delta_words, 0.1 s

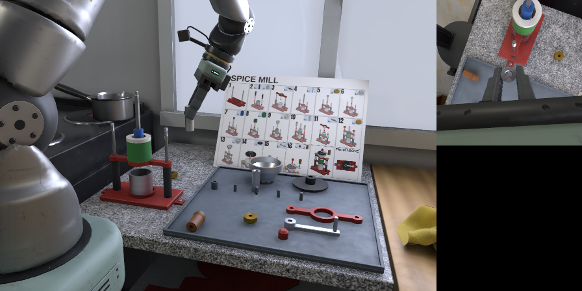R -61 191 847, -45 89 -6, -14 0 99, 19. Camera 414, 0 30 95, 100 -1 0

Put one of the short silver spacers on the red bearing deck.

R left 39 up 17 away 4 ccw 3 close 9
